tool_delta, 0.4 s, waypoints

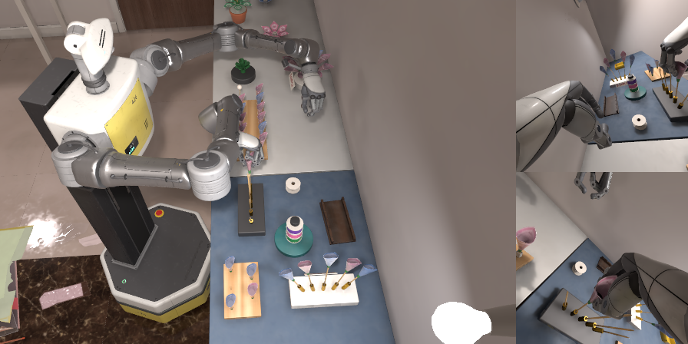R -63 1189 951, 0 98 -19, 100 0 3, 13, tips 16 33 134, 25 63 136, 7 62 135, -11 47 60. L 152 1153 1150, -13 94 -31, -40 24 89, 4, tips 17 -36 122, 18 -65 124, 7 -47 80, -11 -44 71. Base. Camera 1397, -2 79 61, 100 3 0

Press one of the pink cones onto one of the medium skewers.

R500500505500500500487t502529489i497482493m499489495r500499500 L500500500t500500500i500500500m500500500r500500500 B500500500
